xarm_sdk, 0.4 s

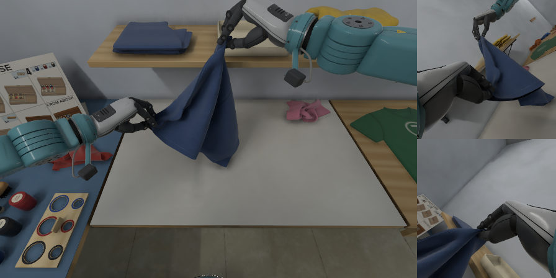R 560 -36 431, 48 62 -62, 38 48 79, 0, tips 14 37 125, 26 47 125, 3 50 126. L 483 148 253, 46 -45 -77, -54 54 -64, 0, tips 11 -42 123, 24 -48 125, 4 -54 125. Base. Head 0 50. Camera 130 0 605, 65 0 -76, 0 -100 0
right.set_servo_cartesian([559.9, -36.1, 430.9, 128.2, -0.4, 142.2])
right.set_gripper_position(0)
right.move_thumb(13.7, 36.7, 125.0)
right.move_index(26.1, 46.7, 124.6)
right.move_middle(3.2, 49.9, 125.8)
left.set_servo_cartesian([483.1, 148.0, 253.5, -140.1, 0.2, -134.8])
left.set_gripper_position(0)
left.move_thumb(11.2, -42.3, 123.4)
left.move_index(23.8, -47.9, 124.9)
left.move_middle(4.3, -53.5, 124.8)
base.move(0.0, 0.0, 0.0)
head.move(0.0, 49.7)

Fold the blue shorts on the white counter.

right.set_servo_cartesian([559.9, -36.2, 431.6, 128.1, -0.5, 142.1])
right.move_thumb(17.0, 59.5, 116.4)
right.move_index(19.0, 34.9, 118.8)
right.move_middle(4.7, 42.8, 122.3)
left.set_servo_cartesian([482.8, 148.1, 253.6, -140.2, 0.2, -134.8])
left.set_gripper_position(5)
left.move_thumb(17.2, -59.2, 115.8)
left.move_index(19.8, -36.4, 120.1)
left.move_middle(4.4, -48.2, 121.9)
base.move(0.1, 0.0, 0.0)
head.move(-0.1, 49.5)
